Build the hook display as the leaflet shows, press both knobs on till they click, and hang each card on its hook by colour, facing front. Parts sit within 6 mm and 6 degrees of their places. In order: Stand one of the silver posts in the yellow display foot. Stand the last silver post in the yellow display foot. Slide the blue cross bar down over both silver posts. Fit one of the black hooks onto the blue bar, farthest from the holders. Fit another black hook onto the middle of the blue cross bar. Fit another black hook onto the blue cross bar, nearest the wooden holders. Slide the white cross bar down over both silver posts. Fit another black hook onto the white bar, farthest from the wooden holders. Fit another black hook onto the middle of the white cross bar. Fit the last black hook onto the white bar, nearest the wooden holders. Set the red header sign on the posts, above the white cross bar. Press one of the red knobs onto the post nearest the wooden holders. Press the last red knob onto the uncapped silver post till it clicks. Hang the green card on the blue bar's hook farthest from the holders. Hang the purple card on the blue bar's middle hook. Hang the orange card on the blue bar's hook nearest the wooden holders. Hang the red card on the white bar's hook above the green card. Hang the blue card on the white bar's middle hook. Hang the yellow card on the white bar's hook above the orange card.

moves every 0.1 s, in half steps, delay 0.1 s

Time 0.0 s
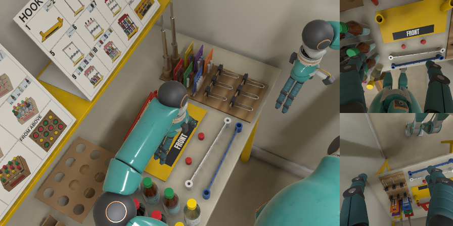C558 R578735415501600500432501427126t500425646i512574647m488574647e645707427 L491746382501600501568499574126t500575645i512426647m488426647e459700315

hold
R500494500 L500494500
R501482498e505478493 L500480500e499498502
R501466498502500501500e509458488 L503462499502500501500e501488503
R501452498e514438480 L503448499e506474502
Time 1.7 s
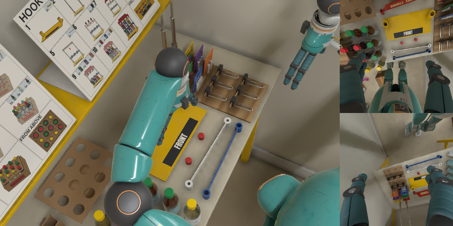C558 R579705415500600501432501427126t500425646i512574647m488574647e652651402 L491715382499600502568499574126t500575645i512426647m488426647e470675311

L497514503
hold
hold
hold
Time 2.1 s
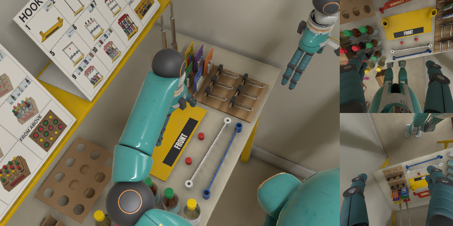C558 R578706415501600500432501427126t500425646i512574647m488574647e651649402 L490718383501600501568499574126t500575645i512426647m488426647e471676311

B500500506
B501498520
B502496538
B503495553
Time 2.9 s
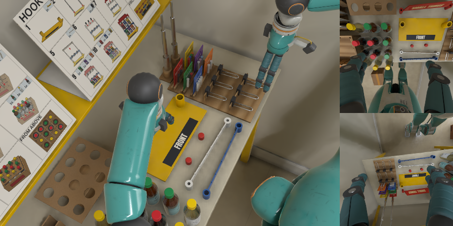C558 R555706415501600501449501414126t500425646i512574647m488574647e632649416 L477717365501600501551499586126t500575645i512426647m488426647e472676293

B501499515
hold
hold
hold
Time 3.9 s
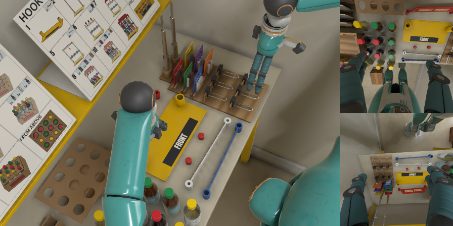C558 R551706415501600501452501412126t500425646i512574647m488574647e625649420 L474717361500600501547499588126t500575645i512426647m488426647e473676288

R495508519504518506500
R493510525505522508500e506516513
R490512531505526510500e507520515
R489514534506532511500e507520515
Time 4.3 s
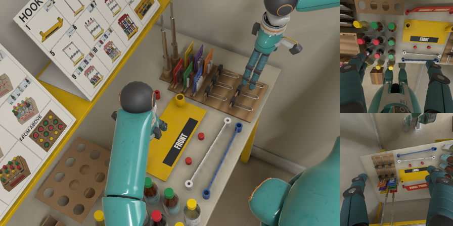C558 R549707419497600504441501419126t500425646i512574647m488574647e626651421 L474717361500600501547499588126t500575645i512426647m488426647e473676288

R485514539506536513500e507522515
R484516543507540515500e511524517
R484520547506544517500e510528519
R483520549505548521500e512532520
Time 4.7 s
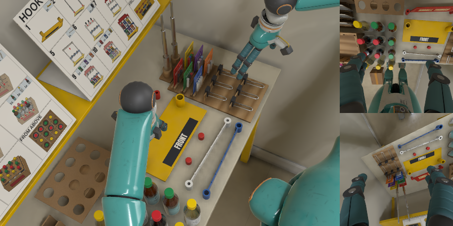C558 R546711427489599510422498437126t500425646i512574647m488574647e627656425 L474717361500600501547499588126t500575645i512426647m488426647e473676288

R483522551504550523500
R480522552503552525500
R479522554502554529500
R479524556500554532500
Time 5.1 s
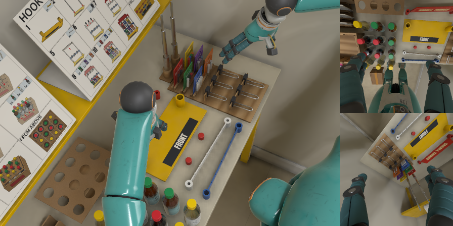C558 R542716438478596519406485469126t500425646i512574647m488574647e630662428 L474717361500600501547499588126t500575645i512426647m488426647e473676288

R477526553498556533500
R477526553495556535500
R476524551495556536500e510550519
R475524548491554540500e508550518
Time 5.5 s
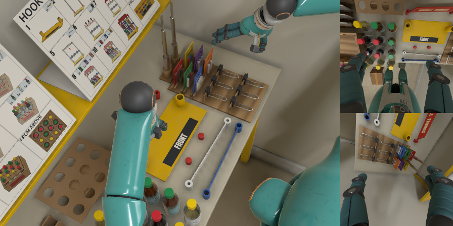C558 R537721450466589529408462508126t500425646i512574647m488574647e632672433 L474717361500600501547499588126t500575645i512426647m488426647e473676288

R475524544488554543500e509552516
R474524541487552544500e511554515
R475526538485548546500e506556513
R473522530483546545500e506556513
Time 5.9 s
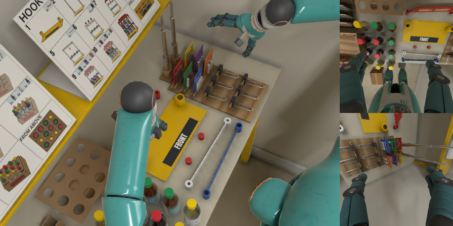C558 R532726460453580539434440545126t500425646i512574647m488574647e633682436 L474717361500600501547499588126t500575645i512426647m488426647e473676288

R475522527480542546500e505554508
R472520522480538548500e503554508
R475520516478536545500e502556505
R475518510477532545500e500554504
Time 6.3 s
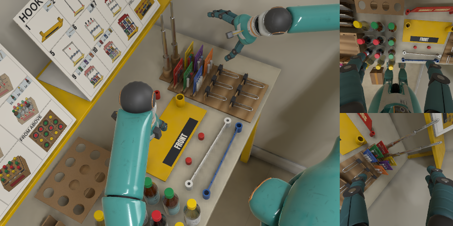C558 R526730466441567545475432569126t500425646i512574647m488574647e635694438 L474717361500600501547499588126t500575645i512426647m488426647e473676288

R474514507476530546500e499546502
R475518503475526544500e502546501
R475512499475522542500e500546500
R478514496474518539500e501546498
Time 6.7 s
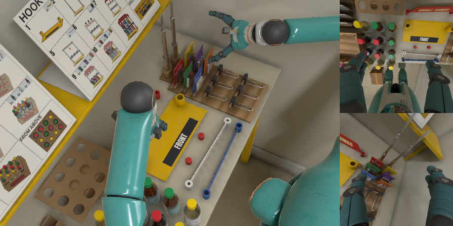C558 R520733468433556548508442581126t500425646i512574647m488574647e635704439 L474717361500600501547499588126t500575645i512426647m488426647e473676288

R478512491475516538500e499542497
R480512490476512534500e497538497
R481508488478510530500e497536497
R483510487477508527500e500534496
